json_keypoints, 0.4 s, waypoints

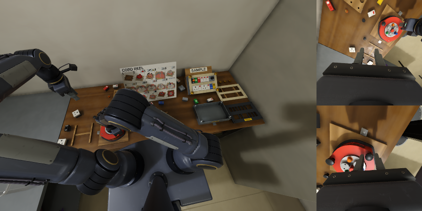R 287 217 879, 0 0 -100, -91 -42 0, 31. L 441 383 1116, 0 0 -100, -90 -43 0, 31. Base. Camera 38 -8 1589, 49 -8 -87, -16 -99 0
{"right": {"points": [287.7, 217.2, 999.1, 310.4, 228.0, 879.0, 264.0, 206.2, 879.2]}, "left": {"points": [441.0, 382.9, 1235.5, 418.0, 371.6, 1115.5, 464.2, 393.8, 1115.5]}, "base": [0.0, 0.0, 0.000]}

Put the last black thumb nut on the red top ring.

{"right": {"points": [290.3, 206.5, 1048.4, 313.2, 217.4, 928.3, 266.8, 195.6, 928.5]}, "left": {"points": [442.5, 387.6, 1215.2, 422.2, 371.3, 1095.3, 462.5, 403.0, 1095.2]}}
